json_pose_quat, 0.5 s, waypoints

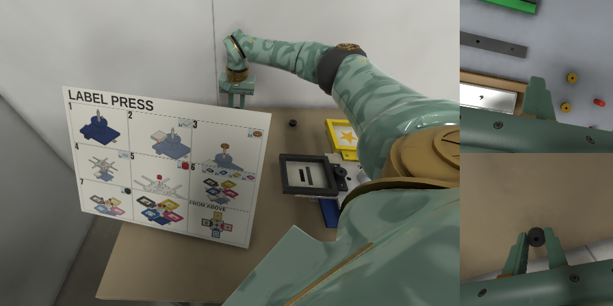R 570 -478 41, 0 -1 -100, 78 62 -1, 24. L 302 519 188, 30 30 -90, 71 -70 1, 0. Base. Head -43 49. Camera 147 -53 493, 48 -45 -76, -68 -73 0
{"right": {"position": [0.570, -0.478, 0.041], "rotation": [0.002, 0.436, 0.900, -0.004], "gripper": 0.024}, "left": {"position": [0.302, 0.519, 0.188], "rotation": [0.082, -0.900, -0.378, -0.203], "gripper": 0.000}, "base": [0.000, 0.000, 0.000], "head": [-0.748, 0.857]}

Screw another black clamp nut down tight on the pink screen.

{"right": {"position": [0.547, -0.467, 0.080], "gripper": 0.000}, "head": [-0.747, 0.857]}
